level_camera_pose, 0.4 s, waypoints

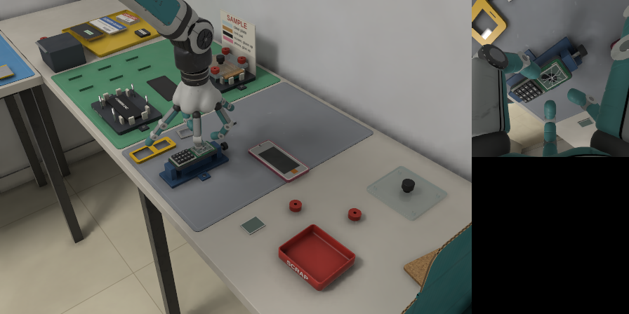R -103 627 870, -1 100 2, 59 2 -80, 49, tips 0 -33 134, 113 -37 129, 19 26 133, -20 26 134, -112 -37 129. Camera 706, -2 62 78, 100 3 0
R474657467499600502559502420049t500500500i500500500m500500500r500500500l500500500

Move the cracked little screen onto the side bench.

R475658465500600500560500420049t500499501
